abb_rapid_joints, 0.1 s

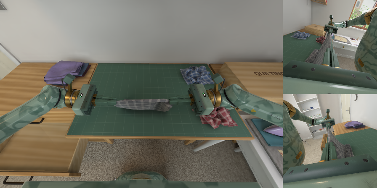R joints 47 67 -59 120 164 -47 100, 385 -116 997, 1 99 -12, 100 0 1, 2. L joints 29 58 -37 121 149 -54 117, 383 106 997, 0 -99 -12, -100 0 0, 2. Torso joints 294. Base. Head 0 52. Camera 159 0 1323, 62 0 -78, 0 -100 0
T_ROB_R: MoveAbsJ [47.0,67.2,-59.2,120.0,164.2,-47.0,99.8], vmax, fine, tool0;
T_ROB_R: g_MoveTo 1.9;
T_ROB_L: MoveAbsJ [29.4,58.4,-36.6,120.6,149.0,-54.2,117.2], vmax, fine, tool0;
T_ROB_L: g_MoveTo 2.1;
Set_torso [293.9];
Set_base [0.0,0.0,0.0];
Set_head [0.1,51.6];

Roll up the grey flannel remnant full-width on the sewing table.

T_ROB_R: MoveAbsJ [42.6,66.1,-49.9,121.1,164.0,-49.1,105.2], vmax, fine, tool0;
T_ROB_R: g_MoveTo 1.4;
T_ROB_L: MoveAbsJ [30.7,58.7,-34.4,121.9,152.4,-54.0,118.5], vmax, fine, tool0;
T_ROB_L: g_MoveTo 4.3;
Set_base [-0.1,0.0,0.0];
Set_head [0.1,51.7];
